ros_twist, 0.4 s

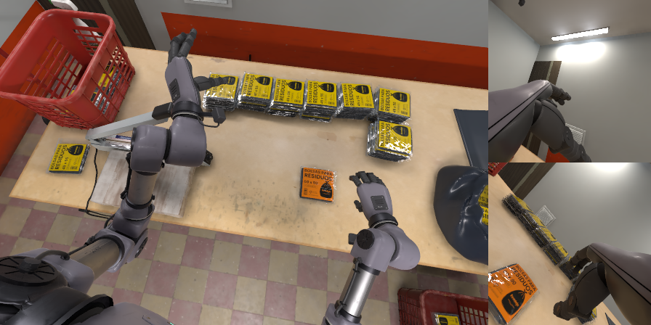R 518 -223 987, 45 4 -89, 77 49 41, 64, tips 15 7 125, 24 86 126, 5 86 125, -14 86 121, -36 87 110. L 539 275 1291, 94 -2 -34, -23 -77 -60, 96, tips 15 12 123, 26 -105 124, 5 -106 125, -16 -106 122, -40 -102 103. Base. Camera 210 25 1680, 33 16 -93, 43 -90 0

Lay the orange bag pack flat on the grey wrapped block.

right_twist: {linear: {x: 0.000, y: 0.000, z: 0.000}, angular: {x: 0.00, y: 0.00, z: 0.00}}
right_gripper: {position: 0.064}
right_thumb: {thumb_x: 0.000, thumb_y: 0.000, thumb_z: 0.000}
right_index: {index_x: 0.000, index_y: 0.000, index_z: 0.000}
right_middle: {middle_x: 0.000, middle_y: 0.000, middle_z: 0.000}
right_ring: {ring_x: 0.000, ring_y: 0.000, ring_z: 0.000}
right_little: {little_x: 0.000, little_y: 0.000, little_z: 0.000}
left_twist: {linear: {x: 0.000, y: 0.000, z: 0.000}, angular: {x: 0.00, y: 0.00, z: 0.00}}
left_gripper: {position: 0.096}
left_thumb: {thumb_x: 0.000, thumb_y: 0.000, thumb_z: 0.000}
left_index: {index_x: 0.000, index_y: 0.000, index_z: 0.000}
left_middle: {middle_x: 0.000, middle_y: 0.000, middle_z: 0.000}
left_ring: {ring_x: 0.000, ring_y: 0.000, ring_z: 0.000}
left_little: {little_x: 0.000, little_y: 0.000, little_z: 0.000}
cmd_vel: {linear: {x: -0.107, y: 0.152}, angular: {z: -0.075}}
